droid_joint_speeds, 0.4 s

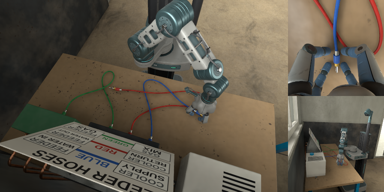R joints 24 -81 29 107 0 44 -51, 422 253 18, 0 0 -100, -31 95 0, 44, tips 0 -32 158, 31 0 158, 0 31 157, -32 0 157. Torso joints 585. Base. Camera 790 71 830, -45 -12 -88, -19 98 -4

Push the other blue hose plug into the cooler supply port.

[0.08, -0.08, -0.09, 0.14, 0.00, -0.06, 0.00, 0.72, 0.000, 0.000, 0.000, 0.003, 0.000, -0.001, 0.000, 0.000, 0.000, 0.000, 0.000, 0.000, 0.000, 0.000, 0.000, 0.000]
